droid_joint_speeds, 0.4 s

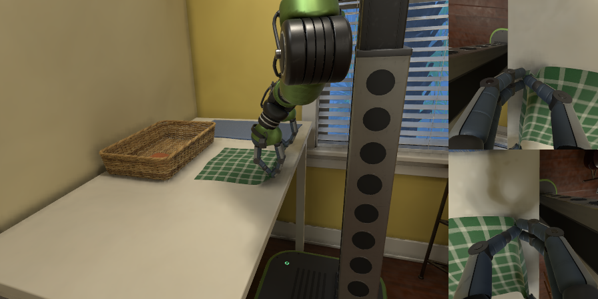R joints -72 -42 117 -33 -68 -97, 150 -130 826, -14 -1 -99, -99 0 14, 0, tips 0 -13 142, 12 -2 144, -12 -2 144. L joints -72 -42 117 -33 -67 -97, 149 131 826, -14 0 -99, 99 1 -14, 0, tips 0 10 145, 12 -4 147, -12 -3 147. Torso joints 746. Base. Camera -44 963 1220, 36 -87 -35, -93 -36 -7

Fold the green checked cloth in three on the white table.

[1.11, 0.30, -0.09, 0.69, -0.01, -1.37, 1.00, 0.000, 0.000, 0.000, 0.000, 0.000, 0.000, 0.000, 0.000, 0.000, 1.13, 0.31, -0.09, 0.71, -0.02, -1.42, 1.00, 0.000, 0.000, 0.000, 0.000, 0.000, 0.000, 0.000, 0.000, 0.000, 0.000, 0.000, 0.000, 0.000]
